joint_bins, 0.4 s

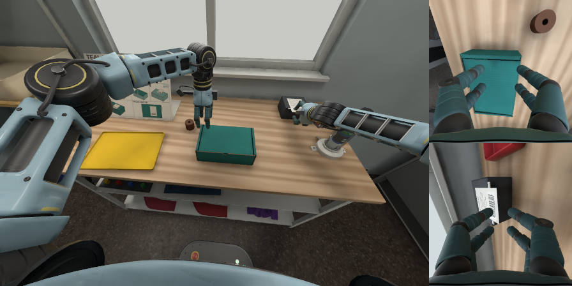R joints 99 52 -118 84 -136 34 71, 699 -338 92, 79 -7 -60, -60 5 -80, 23, tips 18 -19 131, 19 20 131, -19 19 131, -19 -20 131. L joints 105 15 -107 62 -68 89 44, 557 88 140, -9 0 -100, 100 0 -9, 52, tips 18 34 131, 19 -34 131, -19 -34 131, -19 35 131. Torso joints 606. Base. Head 6 50. Camera 131 6 521, 63 6 -77, 10 -100 0

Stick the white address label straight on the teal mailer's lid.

126 108 117 88 155 106 109 54 128 128 128 128 128 128 128 128 128 128 128 128 129 128 128 128 128 129 128 54 128 114 128 128 140 128 128 140 128 128 117 128 127 128 128 128 128 128
